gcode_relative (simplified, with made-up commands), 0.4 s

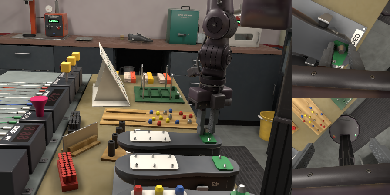R 377 23 589, 0 0 -100, 0 -100 0, 110. L 42 560 154, 0 0 -100, -53 -85 0, 27. Base. Camera -239 1269 487, 54 -78 -32, -81 -58 5

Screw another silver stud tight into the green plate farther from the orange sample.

T1 G91 G1 X-0.2 Y0.3 Z0.1
T2 G91 G1 X2.5 Y-3.9 Z31.8 A0.0 B0.1 C2.8 S27.0
